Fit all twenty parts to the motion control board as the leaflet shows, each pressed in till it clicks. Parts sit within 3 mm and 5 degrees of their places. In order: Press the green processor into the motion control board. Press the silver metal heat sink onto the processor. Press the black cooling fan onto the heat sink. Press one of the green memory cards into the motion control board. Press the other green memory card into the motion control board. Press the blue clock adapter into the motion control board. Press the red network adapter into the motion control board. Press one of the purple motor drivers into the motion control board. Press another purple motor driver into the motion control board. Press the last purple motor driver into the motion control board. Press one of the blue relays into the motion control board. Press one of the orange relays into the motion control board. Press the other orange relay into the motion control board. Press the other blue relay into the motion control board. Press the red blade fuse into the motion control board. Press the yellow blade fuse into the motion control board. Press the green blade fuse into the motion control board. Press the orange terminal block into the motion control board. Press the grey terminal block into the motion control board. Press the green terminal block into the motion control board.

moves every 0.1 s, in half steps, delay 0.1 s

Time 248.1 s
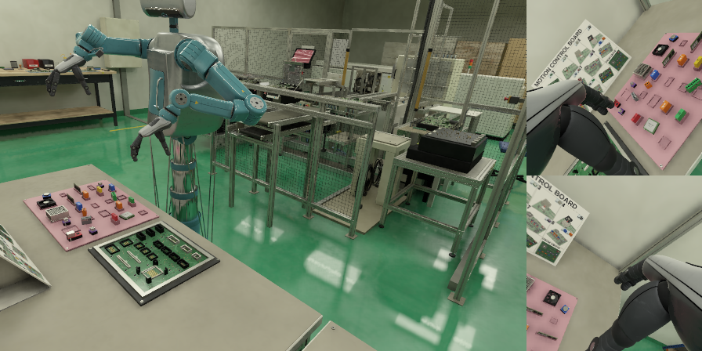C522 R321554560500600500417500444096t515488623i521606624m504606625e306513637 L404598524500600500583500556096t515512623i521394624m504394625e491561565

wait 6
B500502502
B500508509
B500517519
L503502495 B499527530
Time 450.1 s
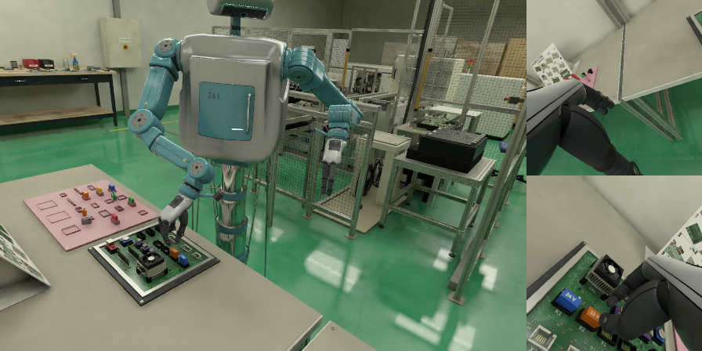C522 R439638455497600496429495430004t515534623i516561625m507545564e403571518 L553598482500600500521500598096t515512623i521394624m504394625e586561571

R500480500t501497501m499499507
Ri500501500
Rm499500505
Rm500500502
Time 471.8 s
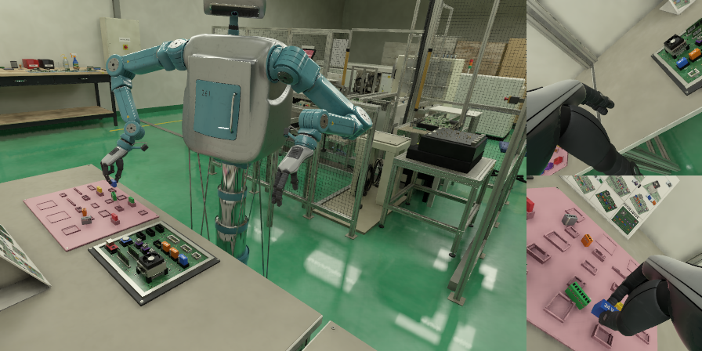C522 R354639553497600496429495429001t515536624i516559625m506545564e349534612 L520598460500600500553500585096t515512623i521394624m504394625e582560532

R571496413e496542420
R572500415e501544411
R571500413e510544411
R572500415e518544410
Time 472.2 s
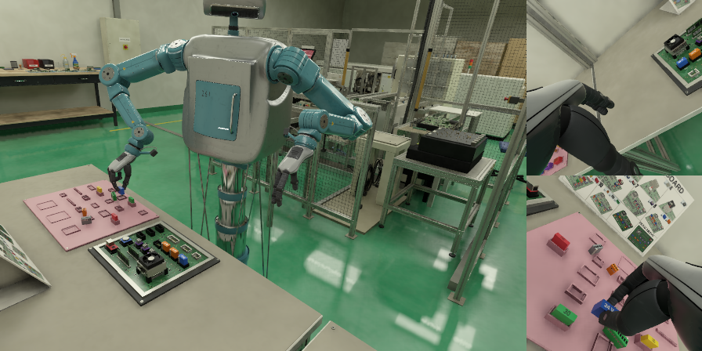C522 R370638535497600496430495429001t515536624i516559625m506545564e348543596 L520598459500600500553500585096t515512623i521394624m504394625e582561532

R572500415e526542410
R572500415e532540410
R570500415e539536412
R569500413e544534415
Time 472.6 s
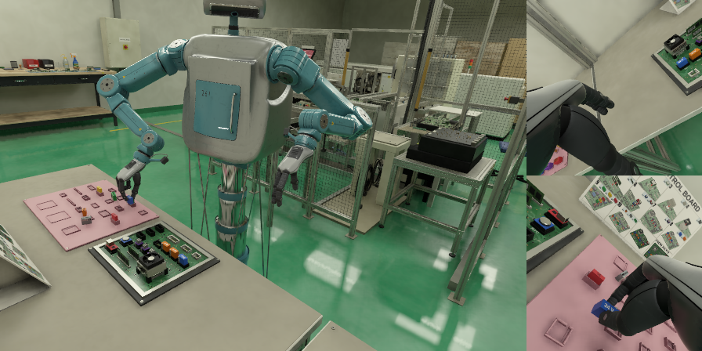C522 R385638517497600497429495429001t515536624i516559625m506545564e354552576 L520598460500600500553500585096t515512623i521394624m504394625e582561532

R571498413e551530417
R572500415e558526419
R572500415e564522423
R570500415e568520428
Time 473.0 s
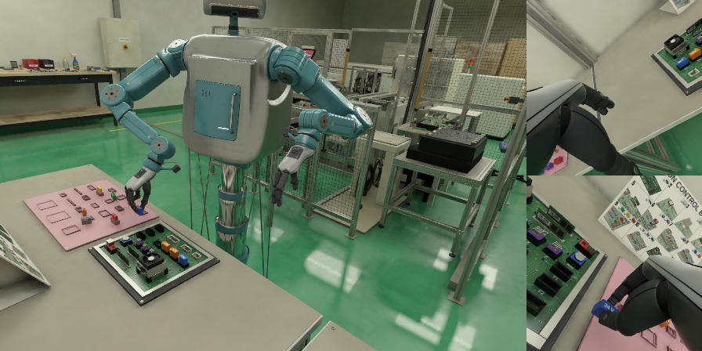C522 R400638498497600497429495429001t515536624i516559625m506545564e365558558 L520598459500600500553500585096t515512623i521394624m504394625e582561532

R570500415e573516431
R572500415498502501500e580512435
R566504418e583510443
R559512429e580508454
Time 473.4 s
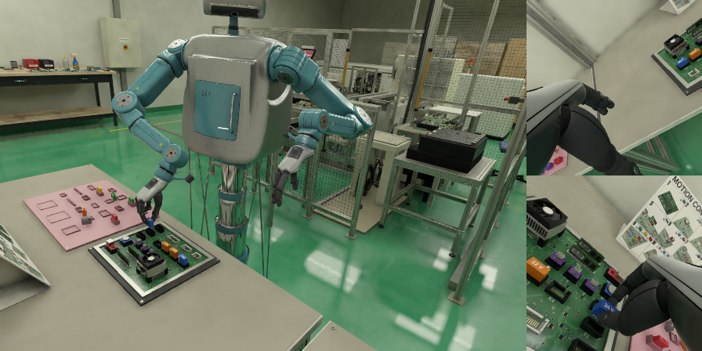C522 R415639480497600497429495430001t515536624i516559625m506545564e380562543 L520598459500600500553500585096t515512623i521394624m504394625e582561532

R544518446
R527524466t503512496m500500499
R514522483
Re512512505
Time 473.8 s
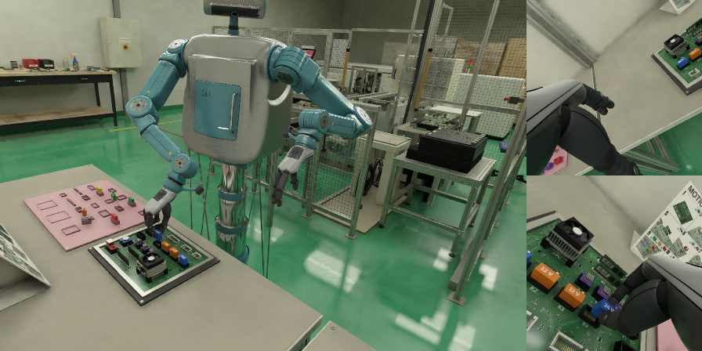C522 R423642470496600497429495430001t515536624i516559625m506545563e395564536 L520598459500600500553500585096t515512623i521394624m504394625e582561532

hold
hold
hold
R497502499500492500500
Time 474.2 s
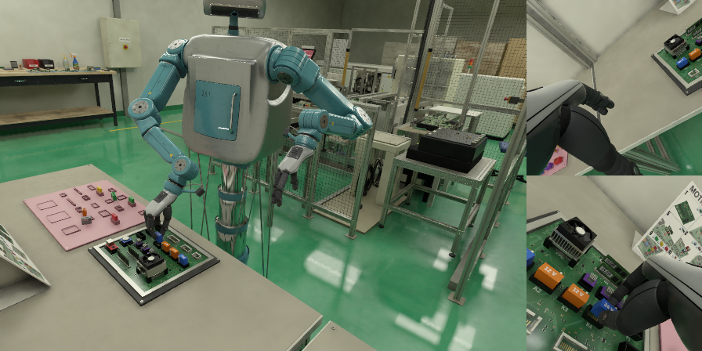C522 R424644469496600496429495430001t516536624i516559625m506545563e397565536 L520598460500600500553500585096t515512623i521394624m504394625e582561532

R497504499500486500500
R498506501500490500500
R498510501t500512496
R500510500
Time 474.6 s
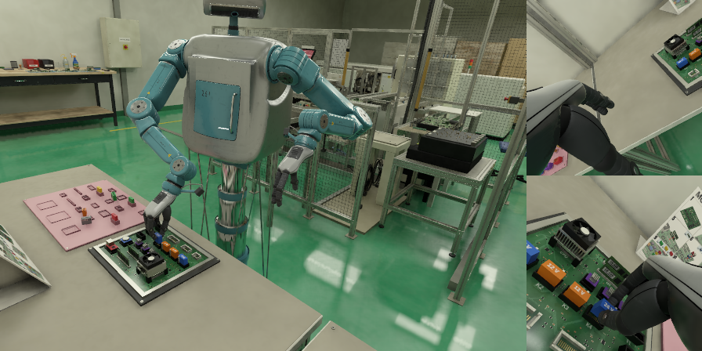C522 R423645469497600496434495425001t516536624i516559625m506545563e395565537 L520598460500600500553500585096t515512623i521394624m504394625e582561532

R500508500
R498510501
R498512501
hold
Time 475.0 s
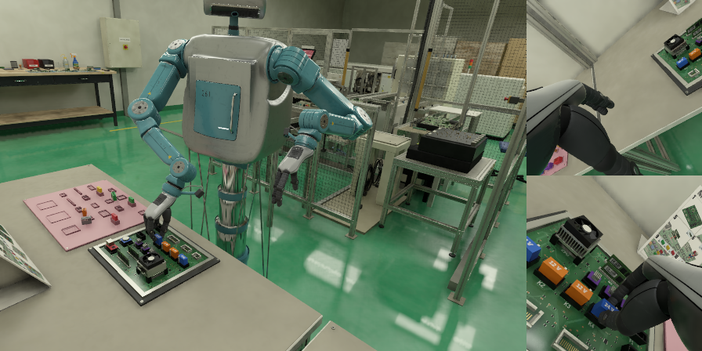C522 R423646469497600496434495425001t516536624i516559625m506545563e396566537 L520598460500600500553500585096t515512623i521394624m504394625e582561532

hold
R498508501
hold
Rt502516494i503485494
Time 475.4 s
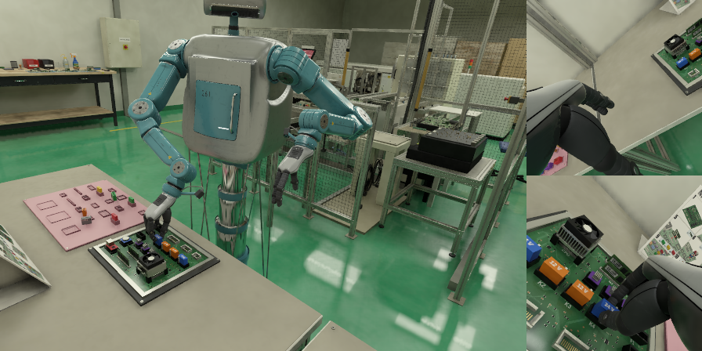C522 R423646469497600496434495425001t515536624i516559625m506545563e397566537 L520598460500600500553500585096t515512623i521394624m504394625e582561532

R499510503t503526488i505474488m500500501
R499514503t504533484i506468483
R499520503
R497526505
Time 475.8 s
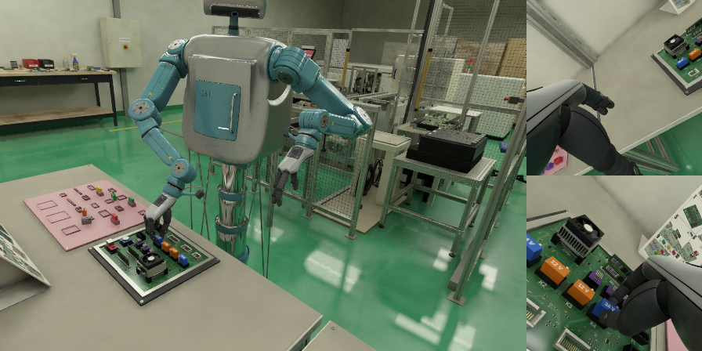C522 R424647469497600495434495425000t515537624i516558625m506545563e397566537 L520598460500600500553500585096t515512623i521394624m504394625e582561532

R495532506m500500499e514516512
R497532505t504532484e515520514
R497530505e514516512
R497530505
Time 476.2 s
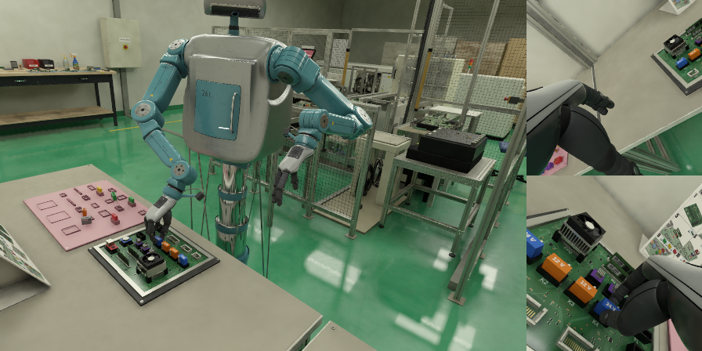C522 R424648469497600495434494425000t515538623i516559625m506545563e398568538 L520598460500600500553500585096t515512623i521394624m504394625e582561532

hold
hold
R497516505t503525489i505475488
R497504505t501509497i502491497
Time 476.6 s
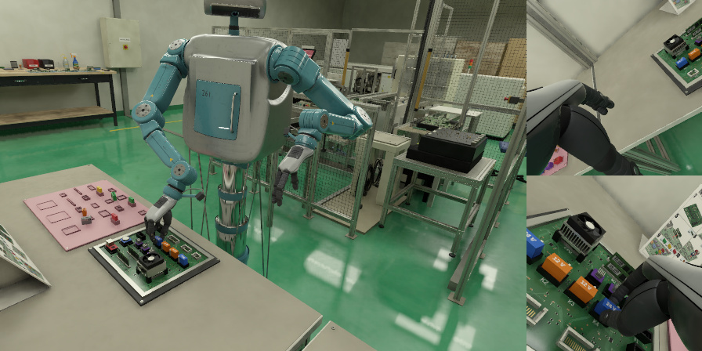C522 R424648469496600495434494426000t515538623i516559625m506545562e399568539 L520598460500600500553500585096t515512623i521394624m504394625e582561532

R497504503t500499500i500501500
R497502503t500499500
R494484506t500498500i500501500
R483466512t499500500i500499500
